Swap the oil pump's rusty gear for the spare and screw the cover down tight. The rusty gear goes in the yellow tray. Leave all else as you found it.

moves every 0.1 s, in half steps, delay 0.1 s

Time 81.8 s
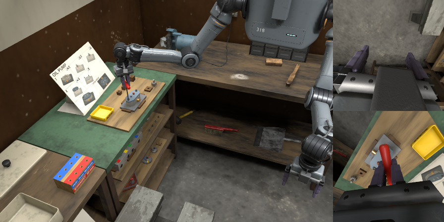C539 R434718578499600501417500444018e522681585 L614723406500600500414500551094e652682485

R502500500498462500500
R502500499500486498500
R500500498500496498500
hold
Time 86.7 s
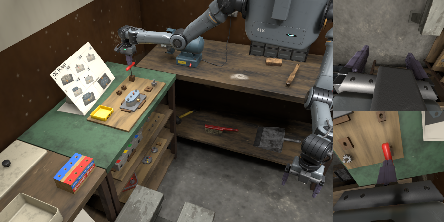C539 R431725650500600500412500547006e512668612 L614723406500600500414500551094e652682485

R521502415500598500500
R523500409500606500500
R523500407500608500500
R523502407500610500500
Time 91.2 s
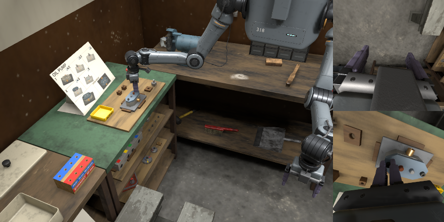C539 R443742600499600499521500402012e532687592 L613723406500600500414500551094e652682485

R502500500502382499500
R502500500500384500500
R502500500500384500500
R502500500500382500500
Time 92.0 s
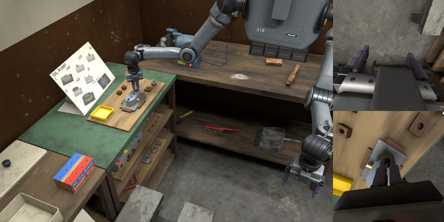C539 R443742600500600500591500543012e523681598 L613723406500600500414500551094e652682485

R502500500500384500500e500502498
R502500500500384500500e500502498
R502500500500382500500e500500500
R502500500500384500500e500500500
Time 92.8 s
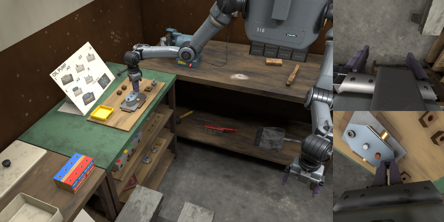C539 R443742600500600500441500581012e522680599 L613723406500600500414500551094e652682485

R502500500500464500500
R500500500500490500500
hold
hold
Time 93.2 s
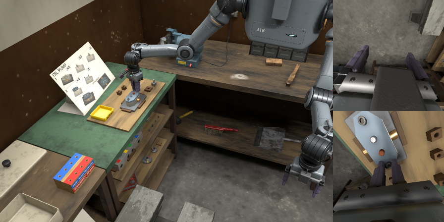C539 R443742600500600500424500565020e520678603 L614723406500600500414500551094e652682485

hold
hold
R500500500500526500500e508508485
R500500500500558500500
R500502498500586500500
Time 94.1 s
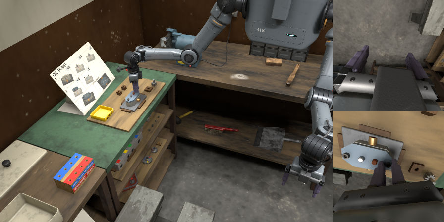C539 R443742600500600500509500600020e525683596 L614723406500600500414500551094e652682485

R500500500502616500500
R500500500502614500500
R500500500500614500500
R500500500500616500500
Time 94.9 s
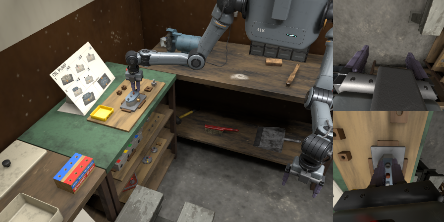C539 R443742600500600500595500469020e533688592 L614723406500600500414500551094e652682485

R500500500500616500500
R500500500500616500500
R500500500500614500500
R500500502500616500500
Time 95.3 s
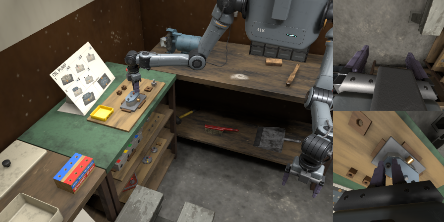C539 R443742600500600500535500406020e534688592 L614723406500600500414500551094e652682485

R500500502500616500500
R500500500500616498500
R500500498500614498500e474486496
R500498500500616500500
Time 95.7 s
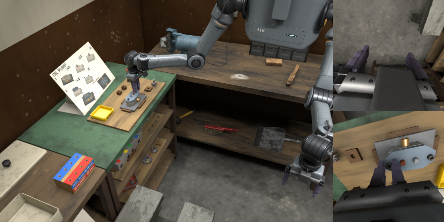C539 R443742600500600500448500414020e531687591 L614723406500600500414500551094e652682485

R498498500500616500500
R500502500500616500500
R500500500500616500500
R500500500500614498500e476484490
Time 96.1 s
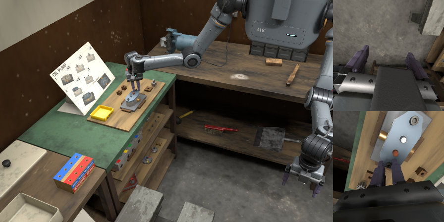C539 R443742600499600500401499487020e526684589 L614723406500600500414500551094e652682485

R500500500500614498500e484490496
R500500500500616500500e496498499
R502500500500616500500e500500500
R502500500500616500500e500500502
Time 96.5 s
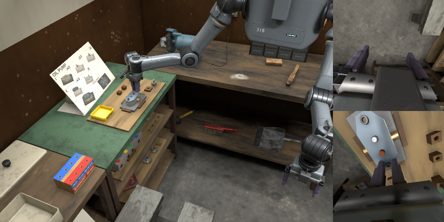C539 R443742600500600500428500569020e522681588 L614723406500600500414500551094e652682485

R498500500500616500500e500500500
R498500500500616500500e500500500
R500500500500616500500e500498500
R500500500500616500500e497498497
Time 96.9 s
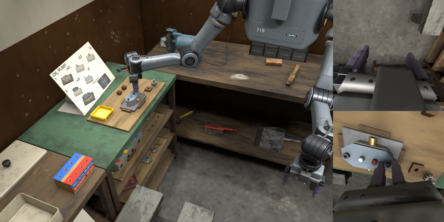C539 R443742600500600500509500600020e522681588 L614723406500600500414500551094e652682485

R500500500500612500480e490492491
R500500500500594500500
R500500500500568500500
R500500500500536500500
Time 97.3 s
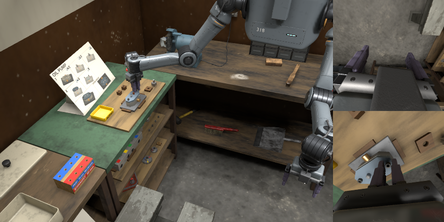C539 R443742600500600500576500565013e520680586 L614723406500600500414500551094e652682485

hold
hold
R502500500500500500500
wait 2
R501500502500472500500
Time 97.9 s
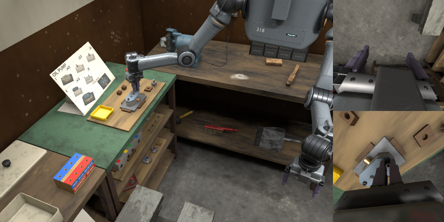C539 R443742600499600500582500557012e518678584 L613723406500600500414500551094e652682485

R501500502500442500500
R500500502500414500500e527520525
R500500500500392500500
R502500500502384500500
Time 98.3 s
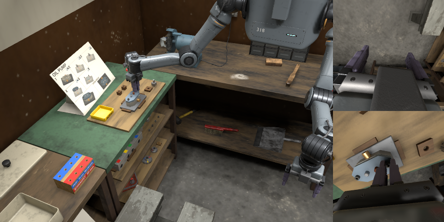C539 R443742600500600499554501584012e522681587 L614723406500600500414500551094e652682485

R502500500502382500500
R502500500502382500500
R500500500500380500500
R500500500500380500500
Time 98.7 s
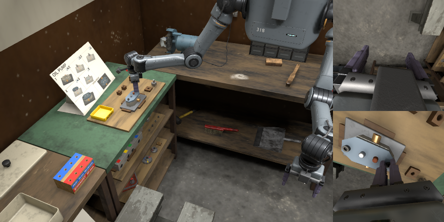C539 R443742600499600500469500595012e528685590 L614723406500600500414500551094e652682485

R502500500502382500500
R502500500502384500500
R502500500500384500500
R502500500500382498500
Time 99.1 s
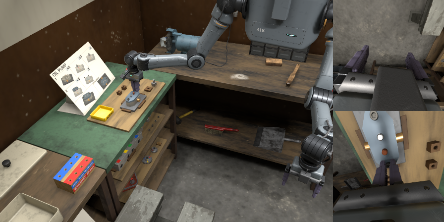C539 R443742600499600500406499535012e532687592 L613723406500600500414500551094e652682485

R502500500500382498500
R502500500500384500500
R502500500500384500500
R502500500500384500500
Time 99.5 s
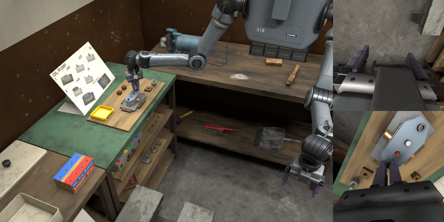C539 R443742600499600500414499448012e534688592 L613723406500600500414500551094e652682485

R502500500500382500500
R502500500502382499500
R502500500502382499500
R502500500500384500500e480490505
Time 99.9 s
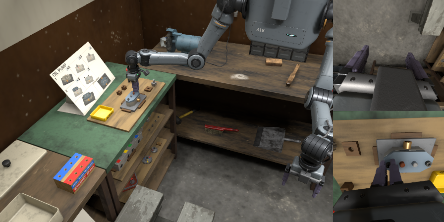C539 R443742600500600500487500401012e533688592 L613723406500600500414500551094e652682485

R502500500500384500500
R502500500500382498500
R502500500500382498500
R502500500502384500500
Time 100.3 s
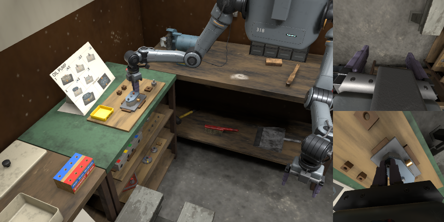C539 R443742600500600499569500428012e528685594 L613723406500600500414500551094e652682485

R502500500502384500500
R502500500500384500500e480484516
R502500500500384500500e490492508
R502500500500384500500e498498501
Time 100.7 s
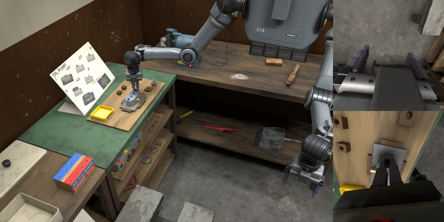C539 R443742600500600500599500510012e523682597 L613723406500600500414500551094e652682485

R502500500500384500500e500500498
R502500500502386500500e500500498
R502500500502384500500e500500498
R502498500500384500500e500500498
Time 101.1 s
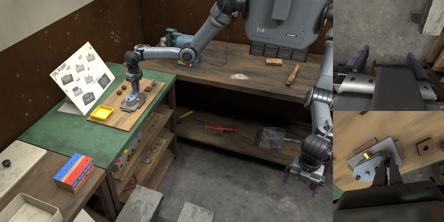C539 R443741600500600500555500584012e523681598 L613723406500600500414500551094e652682485

R502498500500384500500e500498498
R502500500500384498500e496496501
R502500500500388498510e487490509
R502500500500406500508
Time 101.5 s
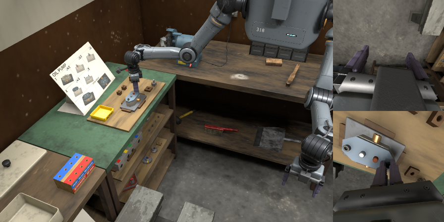C539 R443741600500600500469500595012e523681598 L613723406500600500414500551094e652682485

R502500500500432500500
R502500500500464500500
hold
hold
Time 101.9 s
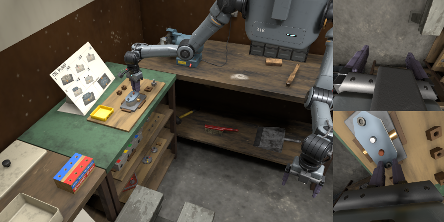C539 R444741600500600500424500565020e520678602 L614723406500600500414500551094e652682485

hold
hold
R498500500500526500500
R498500500500558500500e514516477
R500500500500586500500
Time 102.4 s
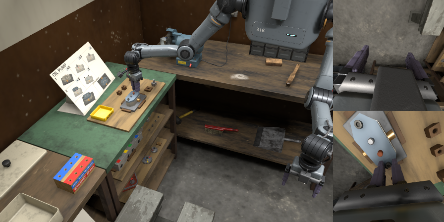C539 R443741600500600500434500576020e520678601 L613723406500600500414500551094e652682485

R502500499500606500500
R502500500500614500500
R500500500500616500500
R500500500502616499500
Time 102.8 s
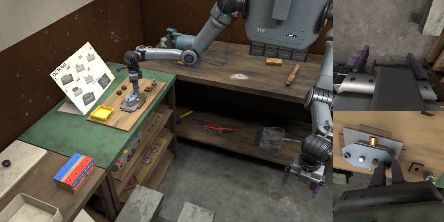C539 R443741600500600499510501600020e525683595 L614723406500600500414500551094e652682485

R500500500502614500500
R500500500500614500500
R500500500500616500500
R500500500502616500500
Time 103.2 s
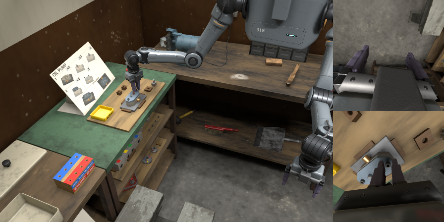C539 R443741600500600499584500555020e530686593 L614723406500600500414500551094e652682485

R500500500502614500500
R500500500500614500500
R500500500500616500500
R500500500500616500500
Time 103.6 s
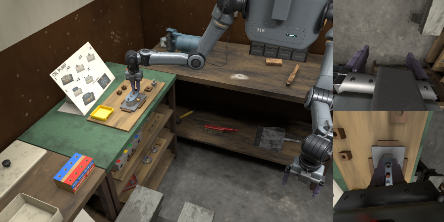C539 R443741600500600500595500469020e533688592 L614723406500600500414500551094e652682485

R500500500500616500500
R500500500500616500500
R500500500500616500500
R500500502500614500500
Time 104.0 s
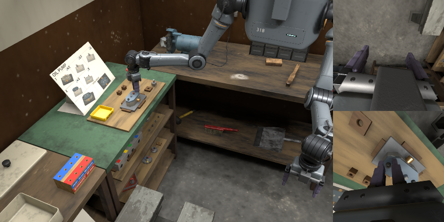C539 R443741600500600499534500406020e534688592 L614723406500600500414500551094e652682485

R500500502500614498500
R498500500500616498500
R499500498500616500500e478488497
R500500500500616500500
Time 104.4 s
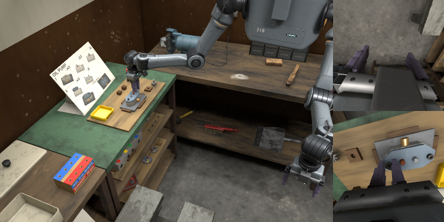C539 R443741600500600500448500414020e531687592 L614723406500600500414500551094e652682485

R500500500500616500500
R500500500500614498500
R500498500500614498500
R500498500500616500500
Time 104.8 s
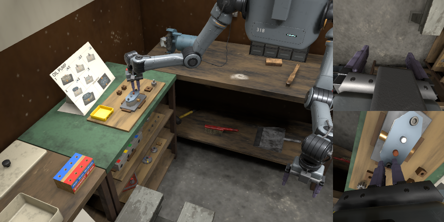C539 R443741600500600500401500487020e526684590 L614723406500600500414500551094e652682485

R500500500500616500500e486490490
R500502500500616498500e500498500
R502502500500616498500e501500502
R502500500500616500500e500500500
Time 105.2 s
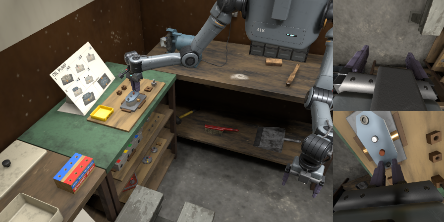C539 R443741600500600500428500569020e522681588 L614723406500600500414500551094e652682485

R500498500500616500500e500500500
R500500500500616500500e502500500
R500500500500616500500e500500500
R500500500500616500500e493496496
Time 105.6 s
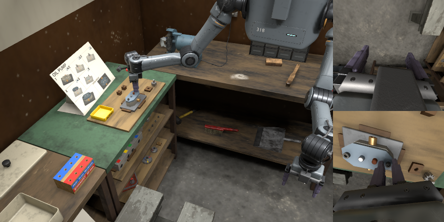C539 R443741600500600500509500600020e522681588 L614723406500600500414500551094e652682485

R498500500500612500480e487492493
R498500500500594500500
R500500500500568500500
R500498500500536498500
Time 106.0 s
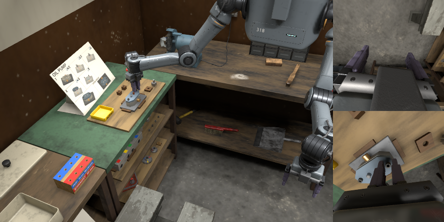C539 R443741600499600500576501565017e520680586 L614723406500600500414500551094e652683485

hold
hold
R502500500500500500500
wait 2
R502500500500472500500
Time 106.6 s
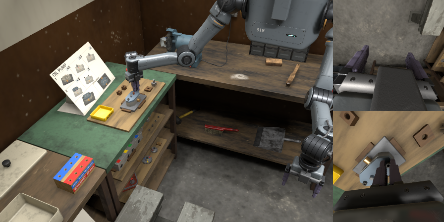C539 R443741600500600500582500557012e518678585 L613723406500600500414500551094e652682485

R500500500500442500500e522516518
R500500500500414500500
R501500502500392500500
R502500500500384500500
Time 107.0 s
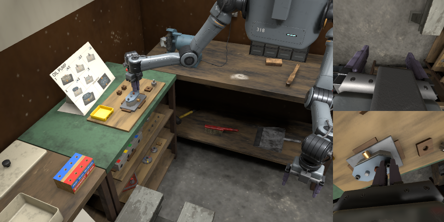C539 R443741600500600500555500584012e522681588 L614723406500600500414500551094e652682485

R500500500500382500500
R500500500500380500500
R500500500500382502500
R500500500500382500500
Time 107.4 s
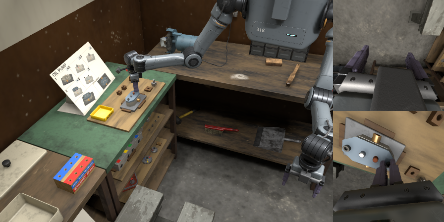C539 R443741600500600500469500595012e528685591 L614723406500600500414500551094e652682485

R500500500500382500500
R500500500500382500500
R500500500500384500500
R500500500500384500500
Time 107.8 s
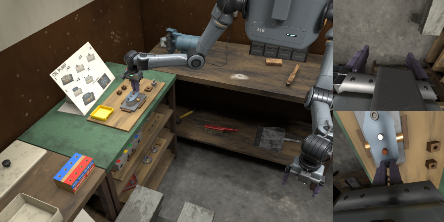C539 R443741600500600500406500534012e532687592 L614723406500600500414500551094e652682485

R502500500500384500500
R502500500500384500500
R502500500500384500500
R502500500500384500500
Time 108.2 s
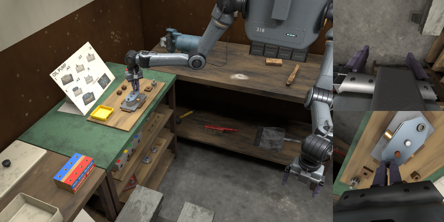C539 R443741600500600500415500448012e533688592 L613723406500600500414500551094e652682485

R502500500500386500500
R502500500500386500500
R502500500500384500500
R502500500500384498500e480490505
